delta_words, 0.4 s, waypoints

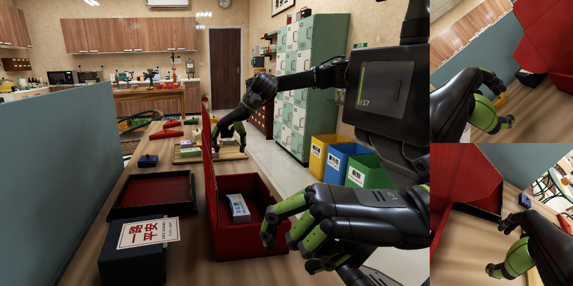R 38 262 743, 0 100 0, -98 0 21, 66, tips 15 6 124, 23 86 125, 6 87 125, -10 40 66, -21 39 59. L 92 229 251, -51 85 15, 82 53 -22, 46, tips 15 -16 124, 24 -77 125, 7 -78 125, -10 -40 66, -21 -39 60. Base. Camera 1187, -1 31 95, 100 3 0

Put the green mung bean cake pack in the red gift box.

R left 71 down 5 away 142 cw 28 tipright 1 open 1t500499500i500500500m500500500r500500499l500500500 L right 0 tipaway 0 close 1t500500500i500499500m500500500r500500500l500501499 B500500500
